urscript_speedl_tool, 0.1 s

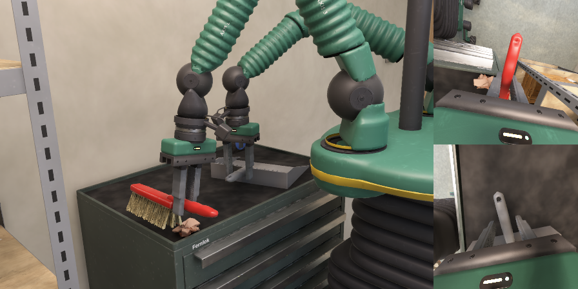R 45 426 1163, 1 100 0, -88 1 48, 50. L -83 379 844, -13 98 -12, -72 -18 -67, 21. Base. Camera 474, -1 28 96, 100 4 0

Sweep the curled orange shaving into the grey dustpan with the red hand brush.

speedl(in_tool([0.000, -0.001, 0.031, 0.00, 0.00, 0.00]), a=5) # right
rq_move(139) # right
speedl(in_tool([0.000, 0.000, 0.000, 0.00, 0.00, 0.00]), a=5) # left
rq_move(255) # left
set_base([0.000, 0.000, 0.00])
